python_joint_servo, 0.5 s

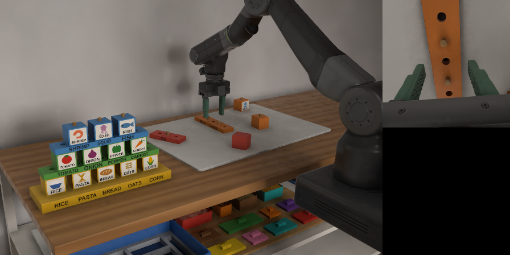R joints -3 64 53 0 64 3, 728 -30 56, 0 0 -100, 0 -100 0, 60. Torso joints 531. Base. Camera -518 902 541, 79 -52 -33, -55 -83 1
arm.servo_j([-0.052, 1.112, 0.920, 0.003, 1.110, 0.056])
arm.gripper.move(0.060)
torso.move(0.531)
base.move(0.000, 0.000, 0.000)

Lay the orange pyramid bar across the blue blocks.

arm.servo_j([-0.053, 1.159, 0.927, 0.003, 1.054, 0.056])
